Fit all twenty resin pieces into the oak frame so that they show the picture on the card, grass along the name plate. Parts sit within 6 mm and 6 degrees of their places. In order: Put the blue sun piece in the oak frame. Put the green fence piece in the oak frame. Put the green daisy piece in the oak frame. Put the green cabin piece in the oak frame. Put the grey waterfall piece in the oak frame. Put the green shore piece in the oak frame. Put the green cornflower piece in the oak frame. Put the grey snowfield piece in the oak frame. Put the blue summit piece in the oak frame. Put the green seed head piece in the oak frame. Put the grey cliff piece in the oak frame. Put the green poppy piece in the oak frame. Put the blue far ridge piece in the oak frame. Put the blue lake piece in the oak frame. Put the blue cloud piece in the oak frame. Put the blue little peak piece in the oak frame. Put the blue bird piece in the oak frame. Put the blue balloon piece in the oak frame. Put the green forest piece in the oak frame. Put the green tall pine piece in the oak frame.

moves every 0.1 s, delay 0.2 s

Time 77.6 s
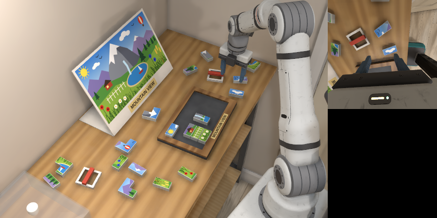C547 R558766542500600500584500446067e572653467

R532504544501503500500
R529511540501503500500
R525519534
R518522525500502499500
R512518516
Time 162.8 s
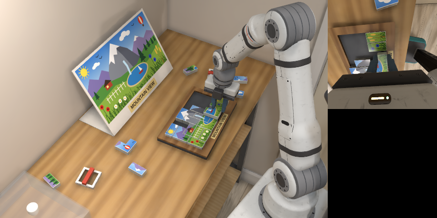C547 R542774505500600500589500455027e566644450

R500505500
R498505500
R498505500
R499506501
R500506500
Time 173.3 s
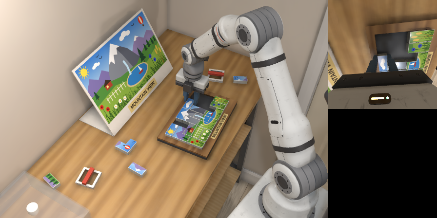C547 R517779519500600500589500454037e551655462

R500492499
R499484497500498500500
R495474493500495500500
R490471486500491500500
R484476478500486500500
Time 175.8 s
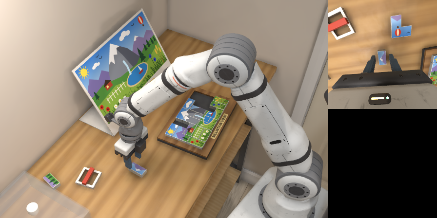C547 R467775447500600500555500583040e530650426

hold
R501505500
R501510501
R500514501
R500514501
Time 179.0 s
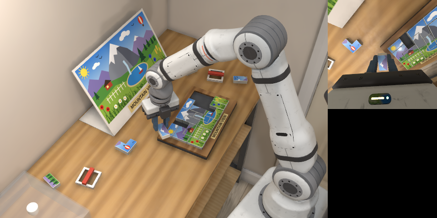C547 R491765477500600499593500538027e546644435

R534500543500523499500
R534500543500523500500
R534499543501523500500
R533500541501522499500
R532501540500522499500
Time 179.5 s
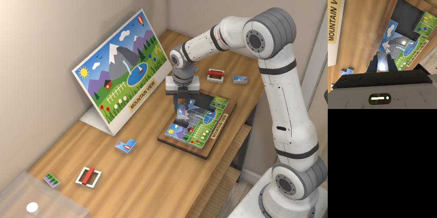C547 R511764502499600499600501493027e554645446

R530505537500521500500
R525511532501518500500
R519516524501514500500
R512518516500510499500
R507515509500506500500
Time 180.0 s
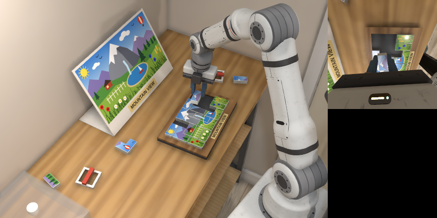C547 R524768519500600500592500461027e558648455

R503510503
R501505500
R500503500
hold
hold
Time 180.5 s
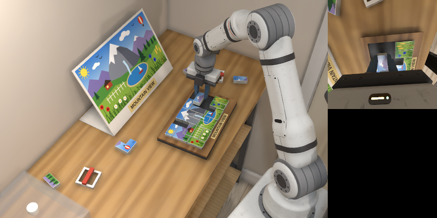C547 R527774522500600500589500455027e558651460

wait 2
R501500500
R502501502
R502502502
R501504501
R500505500
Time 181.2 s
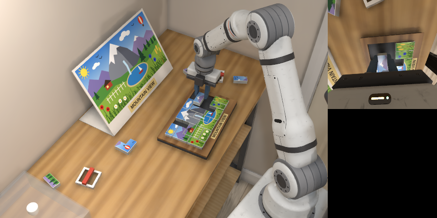C547 R527774523500600500589500455027e558652461

R499505499
R499505498
R500506498
R500506499
R500505500
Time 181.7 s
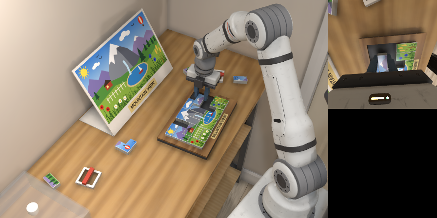C547 R527777522500600500589500455027e557653462

R500503500
hold
R500501500
hold
R500500500
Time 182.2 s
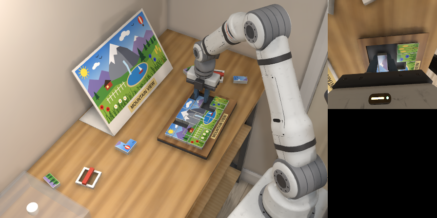C547 R527779522500600500589500455027e556654463

hold
hold
R500500500500500500512
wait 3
R501497500
R501491500
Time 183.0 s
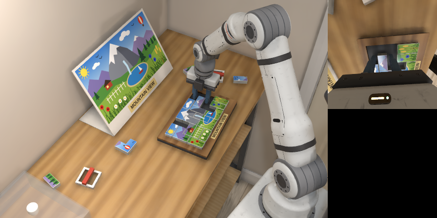C547 R527779522500600500589500455039e556654463

R500487500
R500487500
R500491500
hold
hold
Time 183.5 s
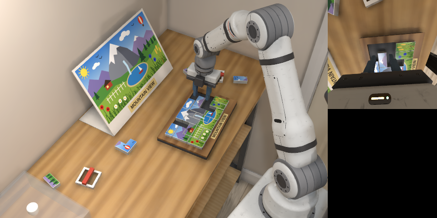C547 R527774522500600500589500455039e557652461

hold
R502494501500499500528
R505488504500498500500
R512485509500496500500
R520487515500494500500
R529492522500492500500
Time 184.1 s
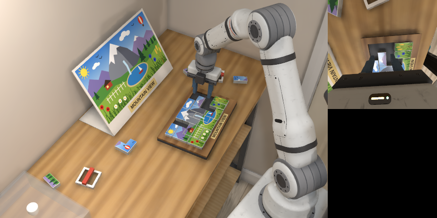C547 R528771523500600500590500456051e559651460

R536497527500490500500
R541499532500489500500
R544500533500488499500
R544500534501488499500
R543501533501488500500
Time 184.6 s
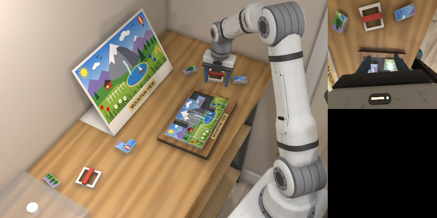C547 R546768537499600499596500472067e568653466

R538504529500489500500
R532509524500491500500
R522514517501493499500
R515516511501496499500
R507513505
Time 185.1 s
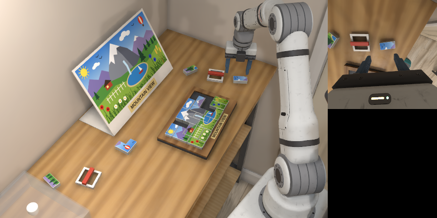C547 R564770551499600499599501490067e575658474

R503508502500499500500
R500505500
R500503500
hold
hold
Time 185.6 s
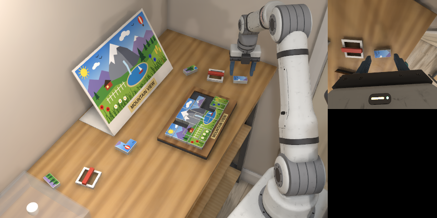C547 R568775554500600500600500495067e576662478

hold
R500504501
R500509501500501500500
R501513501
R501513501
R500510501
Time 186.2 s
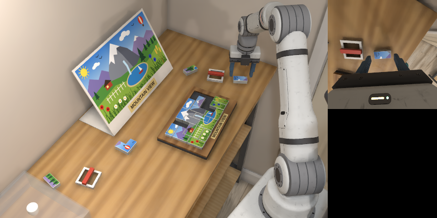C547 R568778554500600500600500494067e576664480

R500505500
R500502499
hold
R500500500
hold
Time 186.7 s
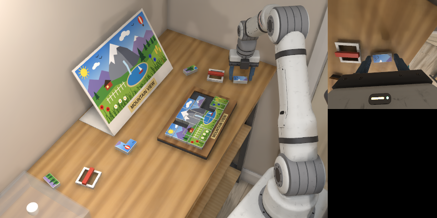C547 R568782554500600500600500494067e576665481

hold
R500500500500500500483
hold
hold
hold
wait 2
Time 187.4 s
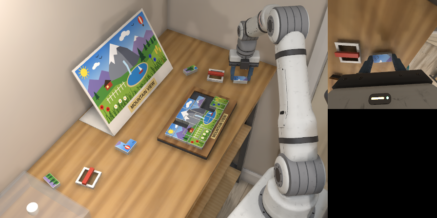C547 R568782554500600500600500494055e576665481

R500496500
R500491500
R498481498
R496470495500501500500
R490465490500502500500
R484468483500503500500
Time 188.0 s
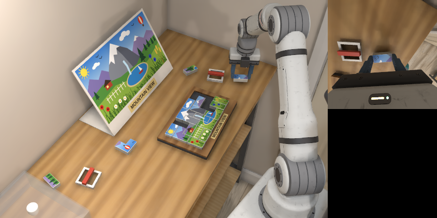C547 R568778554500600500600500494055e576663479

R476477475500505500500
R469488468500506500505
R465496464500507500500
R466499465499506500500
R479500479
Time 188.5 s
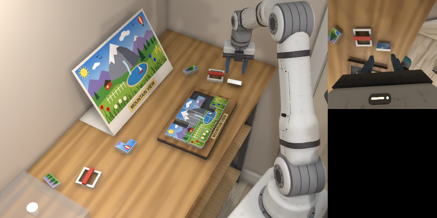C547 R558765544500600501599500487050e572653467

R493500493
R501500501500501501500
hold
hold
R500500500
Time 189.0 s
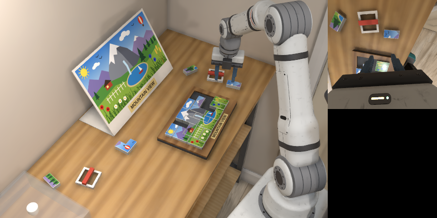C547 R549765535500600500598500481051e569650462

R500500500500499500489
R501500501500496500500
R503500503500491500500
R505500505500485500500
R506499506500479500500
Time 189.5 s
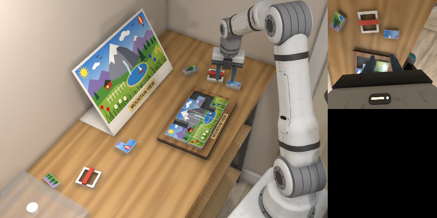C547 R549765535500600500599500484040e569650462

R508499508500472500500
R510500509500468500500
R511500510500467500500
R511500511500467500500
R510500511500466500500
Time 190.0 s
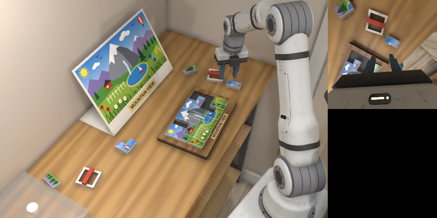C547 R553765538500600500597500524040e570651464

R510501511501466500500
R511502510501466500500
R510507509500468499500
R508515508500472499500
R506521507500478500500
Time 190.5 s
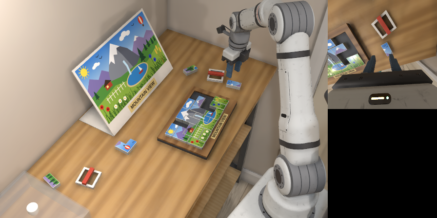C547 R558765544499600500566500575040e572653468

R505521505500485500500
R503516503500491500500
R501511501
R500506500
R500503499
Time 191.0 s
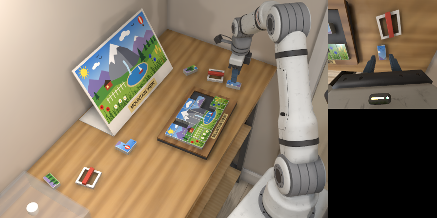C547 R561774547500600499535501594040e573658474

hold
R500501500
hold
R500500500
hold
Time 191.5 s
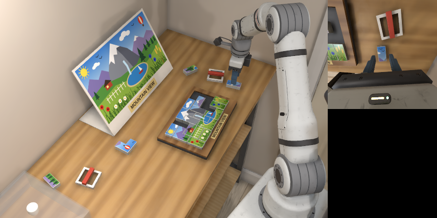C547 R561776547500600500535500594040e573659475

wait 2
R499504499501499500500
R499508499
R499511499
R499512500500499500500
R499509500
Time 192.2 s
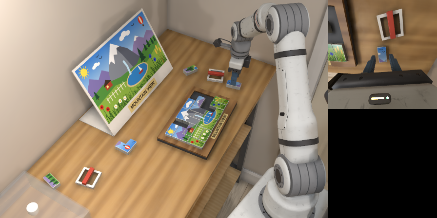C547 R561778547500600501534499594040e572660475

R500505500
hold
hold
hold
R500500500
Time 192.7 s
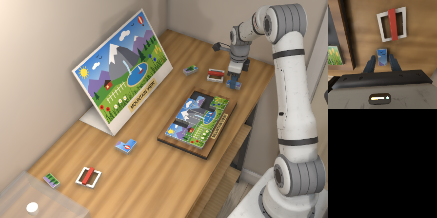C547 R561782546500600501533499594040e572661477

R500501500
hold
hold
hold
R500500500500500500483
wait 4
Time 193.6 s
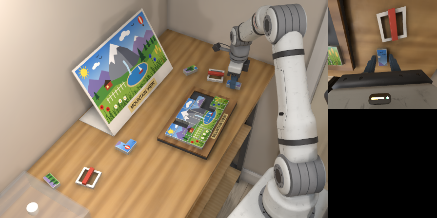C547 R561782547500600501533499594028e572661477

hold
R500496500
R500491500500500500494
R498481498
R495469495
R490464489500501500500
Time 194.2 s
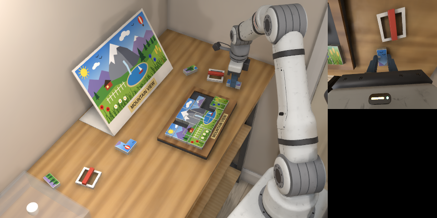C547 R561780547500600500533500594027e572660476

R484468482500502500500
R476478475
R469489468499502500500
R464496463499503500500
R462500461
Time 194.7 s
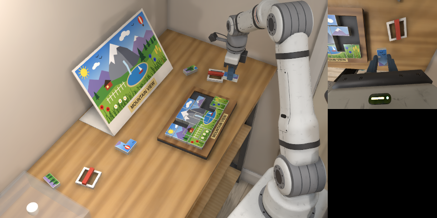C547 R552765538500600501535499594026e569650463

R461500460500502501500
R461500460500503501500
R462500460499503500500
R462500460499503500500
R461500461
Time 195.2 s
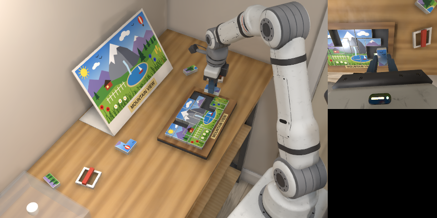C547 R532765517500600501540499592026e562645451

R462499461500502501500
R465502464499503501500
R470507470
R477513477499502500500
R484516484
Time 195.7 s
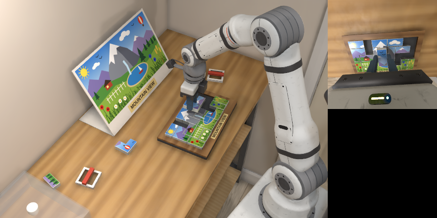C547 R515765499500600501544499590026e556643444

R491515491
R496511497
R499506499
R500503500
hold
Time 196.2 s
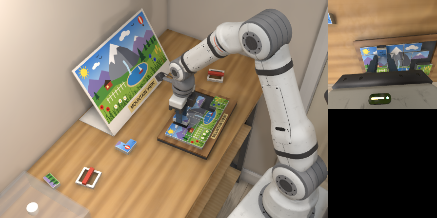C547 R507772492500600500545500589026e550646444

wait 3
R500500500
R500501501
R499503501
R499505500
R500505499
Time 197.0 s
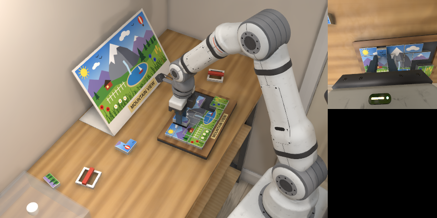C547 R507773492500600500545500589026e550646445

R502505499
R502505500
R501505500
R500505500
hold
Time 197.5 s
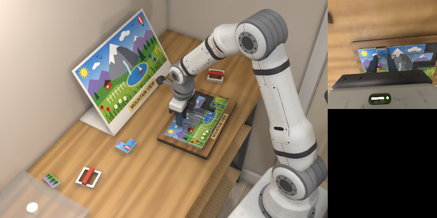C547 R507776492500600500545500589026e549647446

hold
R500500500
hold
hold
hold
R500500500500500500540
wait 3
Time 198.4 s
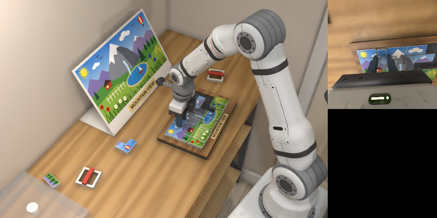C547 R507777492500600500545500589026e548648447

hold
hold
hold
hold
R500498499
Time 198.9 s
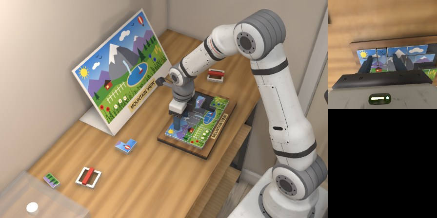C547 R507777492500600500545500589063e548648447

R500493499500501500500
R498485498500503500500
R493478496500507500500
R486477494500513500500
R480484491500520500500
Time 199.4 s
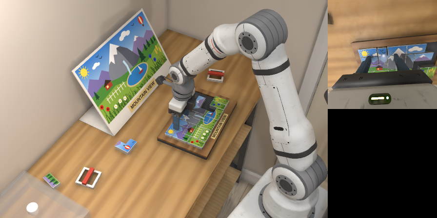C547 R507774491500600500547500588066e549646445

R474492487500525500500
R469498484500529500500
R466500483500531500500
R464500483500532500500
R464500483500533500500
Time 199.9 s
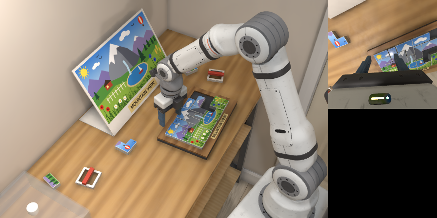C547 R496767486500600500576500565066e547645440

R464500482500533501500
R464499482500532501500
R464499482500532500500
R465501483499532500500
R466505484500532501500
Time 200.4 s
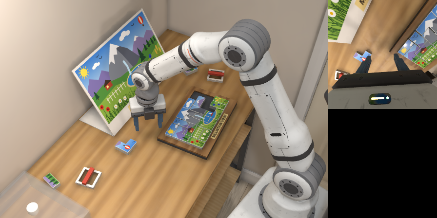C547 R477767477500600501599500513066e537649438

R470509485500529501500
R475516487500525501500
R482519491500519500500
R488516494500512500500
R493509497500507500500
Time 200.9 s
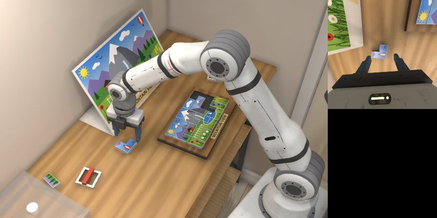C547 R459772468500600500590500457066e525657436

hold
hold
R501500499
hold
R500500500
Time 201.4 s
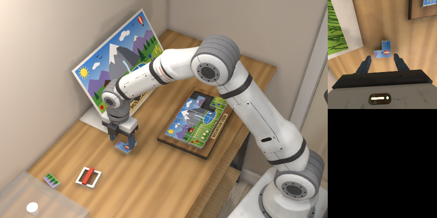C547 R457776467501600500586500449066e523658436

hold
hold
R500505500
R500510500500501501500
R500514501
R500513501500501500500
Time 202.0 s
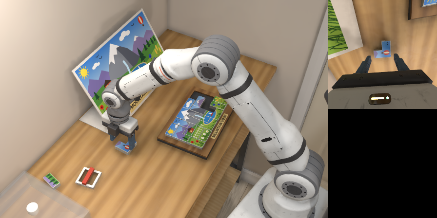C547 R457777467500600500586500449066e522659437

R500510500
R500505499
R500502499
R500501500
hold
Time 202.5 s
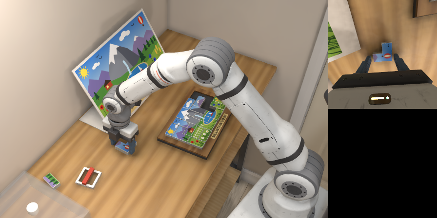C547 R457782467500600500585500448066e520661438

hold
R500499500500500500484
hold
hold
hold
hold
